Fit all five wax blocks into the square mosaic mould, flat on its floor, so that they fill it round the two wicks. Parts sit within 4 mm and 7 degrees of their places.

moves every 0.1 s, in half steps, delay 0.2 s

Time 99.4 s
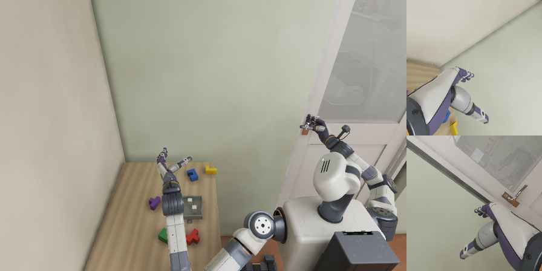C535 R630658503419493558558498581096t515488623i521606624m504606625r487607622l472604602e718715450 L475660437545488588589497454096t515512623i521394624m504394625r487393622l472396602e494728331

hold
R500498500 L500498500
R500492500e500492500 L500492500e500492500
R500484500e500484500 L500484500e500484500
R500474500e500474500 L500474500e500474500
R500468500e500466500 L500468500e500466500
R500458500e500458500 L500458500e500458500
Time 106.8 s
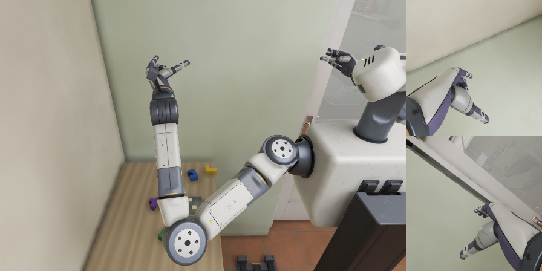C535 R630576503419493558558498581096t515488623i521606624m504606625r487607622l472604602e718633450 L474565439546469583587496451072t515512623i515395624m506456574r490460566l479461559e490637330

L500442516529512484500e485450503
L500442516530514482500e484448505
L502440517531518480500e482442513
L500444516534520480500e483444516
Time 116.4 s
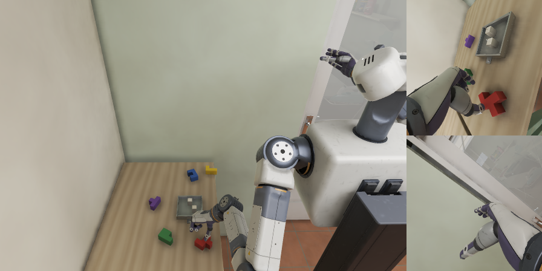C535 R630576504419493558558498581096t515488623i521606624m504606625r487607622l472604602e718632450 L501734396479593469583500444037t515489625i515418626m506456574r490460566l479461559e537667317

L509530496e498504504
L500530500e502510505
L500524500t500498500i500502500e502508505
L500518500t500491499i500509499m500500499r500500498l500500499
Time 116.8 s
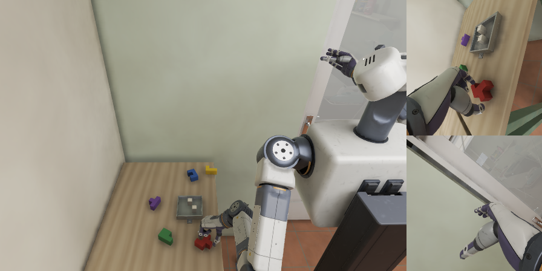C535 R630576503419493558558498581096t515488623i521606624m504606625r487607622l472604602e718632450 L508737393479593469582500443037t515489625i515418626m506456574r490460566l479461559e537664315

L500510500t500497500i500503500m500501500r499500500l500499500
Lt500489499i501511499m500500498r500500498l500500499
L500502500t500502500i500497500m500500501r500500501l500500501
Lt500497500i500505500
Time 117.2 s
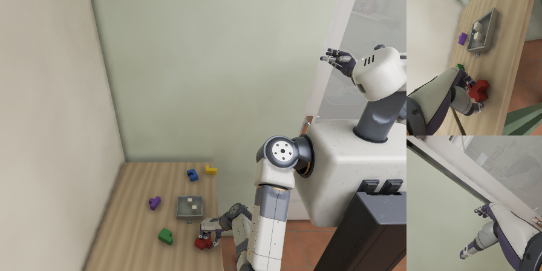C535 R630576503419493558558498581096t515488623i521606624m504606625r487607622l472604602e718632450 L508741393479593469582500443029t515484624i515424625m506456573r490460565l479461559e537666316

Lt500498500r500500501
Lt501488498i501513498m500500498r500500498l500500498
Lt501481496i502519495m500500497r500500497l501500497
L500498500t501479495i502520494m500500497
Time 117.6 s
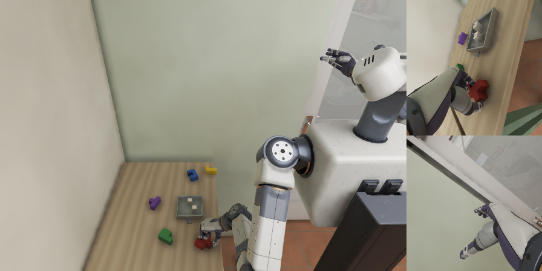C535 R630576503419493558558498581096t515488623i521606624m504606625r487607622l472604602e718632450 L508741393479593469582500443026t515482624i515426626m506456574r490460566l479461560e537666316

L500490500t501478495i502521494m500500497r500500497l501499497
L500480500m500500497r500500497
L500468500m500500497l500500498
L500458500m500500497r500500497l500500498
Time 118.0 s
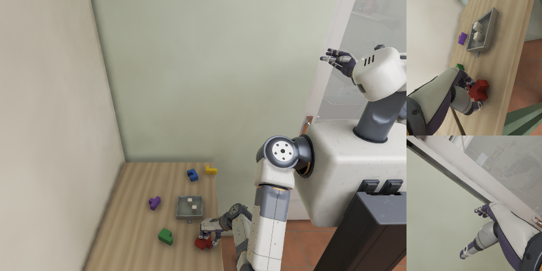C535 R630576503419493558558498581096t515488623i521606624m504606625r487607622l472604602e718632450 L508741393479593469582500443023t515480624i515428625m506456571r490460563l479461557e537666316

L496448507500504500500
L491444518500512500500m500500497r500499497l500499498e468482496
L481450535499522502500e447484506
L472460548499530502500m500500497l500499498e431486515
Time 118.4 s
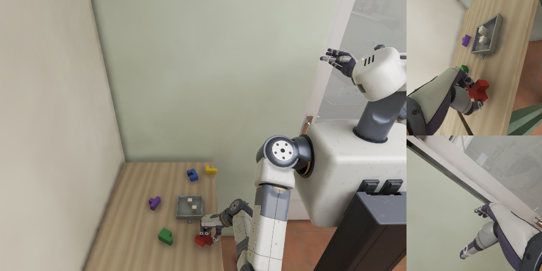C535 R630576503419493558558498581096t515488623i521606624m504606625r487607622l472604602e718632450 L508734393479593469582500443023t515480624i514429625m506456567r490460559l479460554e536663314

L465474561499538502500m500499498r499499498e421488524
L461484568500542500500e411484530
L459494571502544501500e409480535
L459498571502544501500m500499499r500498499l500499499
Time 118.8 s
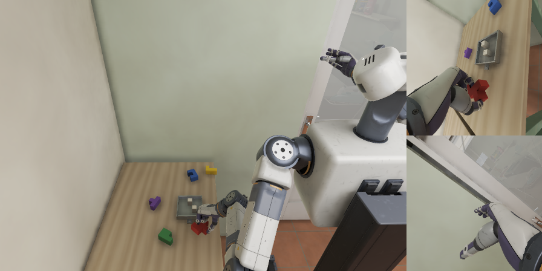C535 R630576503419493558558498581096t515488623i521606624m504606625r487607622l472604602e718632450 L503726402473592473570500429023t515480624i514429625m506456564r490459557l478459552e525660316

L458500570500546500500
L459498571500544500500
L459500571500544500500
L459504571502544501500
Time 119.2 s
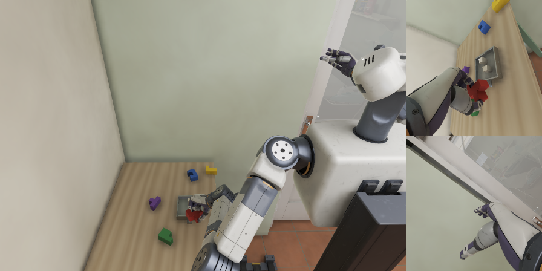C535 R630576503419493558558498581096t515488623i521606624m504606625r487607622l472604602e718632450 L496725416466592482547500412024t515480624i514429625m506455563r490457556l478458551e508656324

L459508567500542500500e424456557
L463508560500540500500e433456557
L472508548500532500500e448464549
L479508534502522501500e468478535
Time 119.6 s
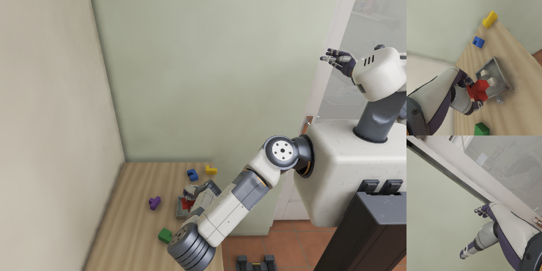C535 R630576503419493558558498581096t515488623i521606624m504606625r487607622l472604602e718632450 L488726429462592493520500402024t515480624i514429625m506454563r490457556l478458551e493650334

L490506519502512501500e482488520
L496502507500506500500e493496510
Le498498504
hold
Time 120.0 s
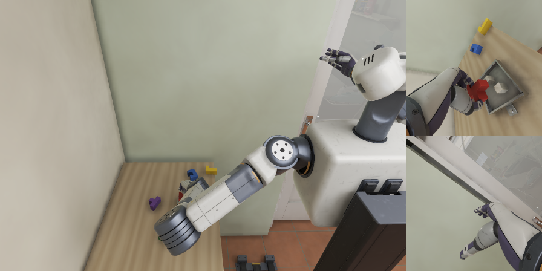C535 R630576504419493558558498581096t515488623i521606624m504606625r487607622l472604602e718632450 L483727437461592499504500400024t515480624i514429625m506454563r490457556l478458551e485644342

hold
hold
L499506502501500503500t500478495
L499510502500502504500
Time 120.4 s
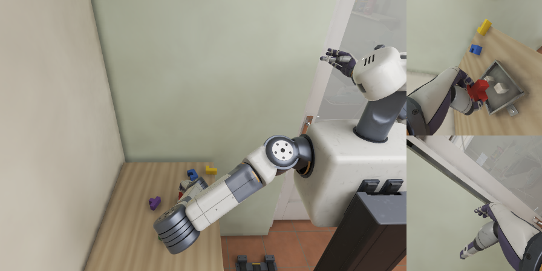C535 R630576503419493558558498581096t515488623i521606624m504606625r487607622l472604602e718632450 L483727437461592499502500400024t515480624i514429625m506454563r490457556l478458551e485644342

L500514500
L499514497
L500516500
L500518500
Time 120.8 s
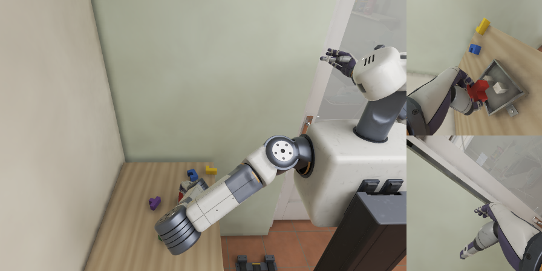C535 R630576503419493558558498581096t515488623i521606624m504606625r487607622l472604602e718632450 L483729437459591499502500400024t514480624i514428625m506454563r490457556l478458551e485645342

L500520500
L500524500
L502526501
L500524500
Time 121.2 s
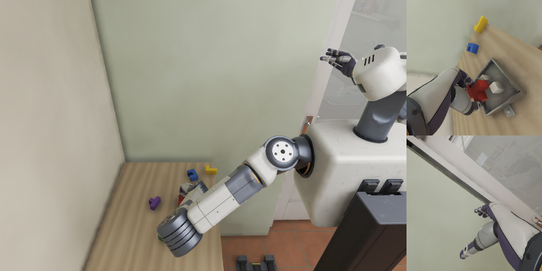C535 R630576503419493558558498581096t515488623i521606624m504606625r487607622l472604602e718632450 L483733437460591499502500400024t514480624i514428625m506454563r490457556l478458551e487648342

L498522499
L498518499
L498514499
L500508500
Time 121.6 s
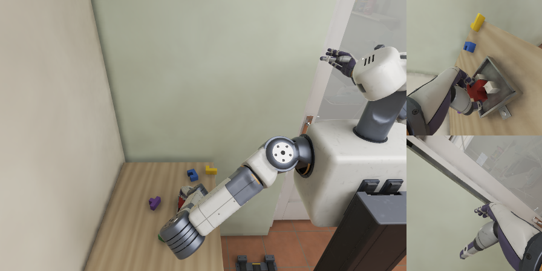C535 R630576503419493558558498581096t515488623i521606624m504606625r487607622l472604602e718632450 L483737437460591499502500400024t514480624i514428625m506454563r490457556l478458551e488651343

hold
hold
hold
Lt501489498i502510498
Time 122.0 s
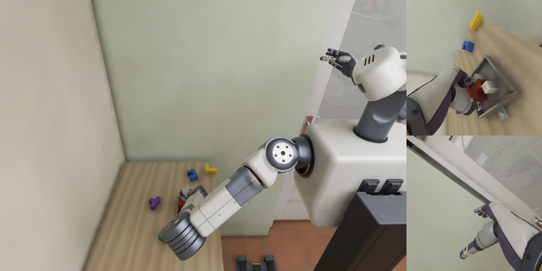C535 R630576503419493558558498581096t515488623i521606624m504606625r487607622l472604602e718632450 L483739437460591499502500400024t514480624i514428625m506454563r490457556l478458551e489653343

Lt500501500i500501500
Lt500502500i500498500
Lt500504500i500496500
Lt500503500i500496500
Lt500503500
